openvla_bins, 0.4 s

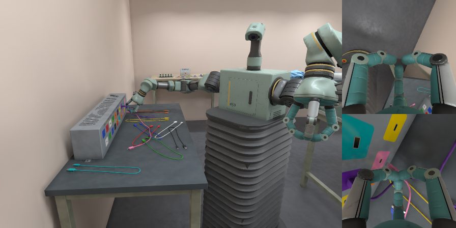R -291 -13 1525, -54 81 22, 84 51 19, 0, tips 0 -5 132, 7 2 132, -7 2 131. L 326 63 509, -19 98 -2, -51 -12 -85, 12, tips 0 14 132, 12 -7 132, -12 -7 133. Base. Camera 487, -2 -95 -30

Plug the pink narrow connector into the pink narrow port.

127 128 128 128 128 128 30 128 128 128 128 128 128 128 128 128 128 128 128 128 128 128 23 128 128 128 128 128 128 128 128 128 128 128 128
